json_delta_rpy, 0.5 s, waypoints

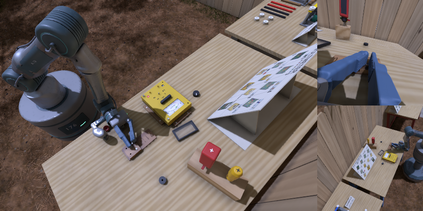R 519 179 38, 99 -5 -11, -5 -100 -7, 7. Base. Camera 837 186 697, -49 25 -84, 62 78 -13

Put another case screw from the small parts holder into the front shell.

{"arm": {"position": {"x": -0.4, "y": 0.1, "z": 7.6}, "grip": 0.05}}
